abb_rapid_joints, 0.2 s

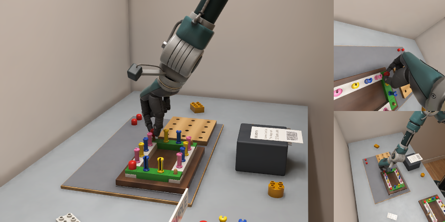R joints -16 125 -51 99 72 -34 126, 253 -677 72, -1 1 -100, -16 -99 -1, 5, tips 15 32 124, 16 59 125, 6 45 65, -10 42 57, -22 41 52. Torso joints 668. Base. Camera 829 74 443, -60 -73 -33, -77 64 0
MoveAbsJ [-16.3,124.7,-50.6,99.2,72.3,-33.9,126.5], vmax, fine, tool0;
g_MoveTo 5.2;
Set_thumb [15.1,31.7,123.9];
Set_index [16.0,59.0,124.9];
Set_middle [6.5,44.7,64.5];
Set_ring [-9.7,42.3,57.3];
Set_little [-21.5,40.7,52.3];
Set_torso [668.1];
Set_base [0.0,0.0,0.0];

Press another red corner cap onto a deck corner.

MoveAbsJ [-16.2,124.7,-50.8,99.1,72.3,-33.8,126.4], vmax, fine, tool0;
g_MoveTo 0.0;
Set_thumb [15.8,37.4,122.2];
Set_index [16.7,54.0,123.7];
Set_middle [6.5,44.8,64.5];
Set_ring [-9.8,42.5,57.1];
Set_little [-21.2,40.7,52.3];
